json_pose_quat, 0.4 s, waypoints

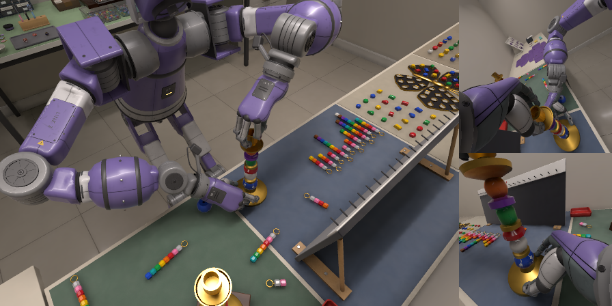R 464 -21 23, -12 70 -71, 98 18 1, 40, tips 15 9 125, 16 85 126, 6 43 71, -10 41 64. L 462 0 230, 0 0 -100, -21 98 0, 34, tips 15 -23 124, 24 -71 125, 6 -71 125, -10 -40 66. Base. Camera 797 -315 666, -54 40 -74, 62 78 -3
{"right": {"position": [0.464, -0.021, 0.023], "rotation": [0.291, -0.591, -0.710, -0.249], "gripper": 0.040, "thumb": [0.015, 0.009, 0.125], "index": [0.016, 0.085, 0.126], "middle": [0.006, 0.043, 0.071], "ring": [-0.010, 0.041, 0.064]}, "left": {"position": [0.462, 0.000, 0.230], "rotation": [0.002, 0.106, -0.994, -0.001], "gripper": 0.034, "thumb": [0.015, -0.023, 0.124], "index": [0.024, -0.071, 0.125], "middle": [0.006, -0.071, 0.125], "ring": [-0.010, -0.040, 0.066]}, "base": [0.000, 0.000, 0.000]}

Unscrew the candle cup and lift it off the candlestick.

{"right": {"position": [0.464, -0.022, 0.020], "rotation": [0.294, -0.591, -0.710, -0.244], "thumb": [0.015, 0.010, 0.125], "index": [0.015, 0.084, 0.125], "middle": [0.006, 0.043, 0.072]}, "left": {"rotation": [0.001, -0.245, -0.970, -0.001], "thumb": [0.015, -0.024, 0.124]}, "base": [-0.001, 0.000, 0.000]}
